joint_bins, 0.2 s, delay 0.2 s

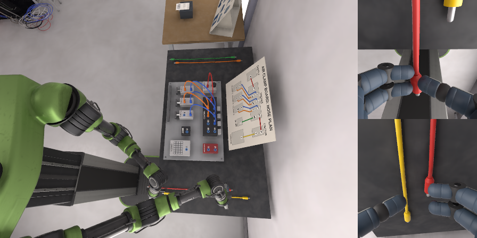R joints -24 31 53 -42 -82 -60, 683 -44 859, 34 9 -94, -12 99 5, 25, tips 0 -21 130, 12 20 131, -12 20 130. L joints -41 -11 106 41 -87 131, 233 -31 843, -33 9 -94, -14 -99 -5, 4, tips 0 9 128, 12 -12 130, -12 -12 132. Torso joints 700. Base. Camera 530 10 2014, -12 33 -94, 99 5 -11

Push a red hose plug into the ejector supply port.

128 128 127 128 128 128 50 128 128 128 128 128 128 128 128 128 128 128 128 128 128 128 0 128 128 128 128 128 128 128 128 128 128 128 128 128
